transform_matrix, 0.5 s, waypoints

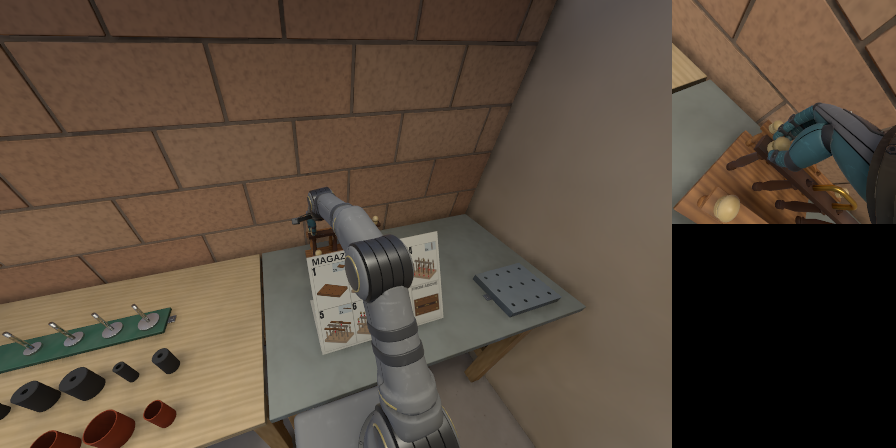R 644 42 209, 0 0 -100, 100 0 0, 14, tips 13 26 104, 20 51 105, 5 53 105. Base. Camera 23 135 719, 76 -22 -61, -28 -96 0
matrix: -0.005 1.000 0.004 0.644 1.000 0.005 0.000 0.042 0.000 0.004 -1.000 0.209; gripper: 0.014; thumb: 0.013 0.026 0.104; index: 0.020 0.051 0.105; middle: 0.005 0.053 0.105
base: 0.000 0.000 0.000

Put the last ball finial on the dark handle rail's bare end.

matrix: -0.005 1.000 0.003 0.643 1.000 0.005 0.000 0.042 0.000 0.003 -1.000 0.208; gripper: 0.025; thumb: 0.012 0.019 0.104; index: 0.020 0.059 0.105; middle: 0.005 0.060 0.105
base: 0.000 0.000 0.001
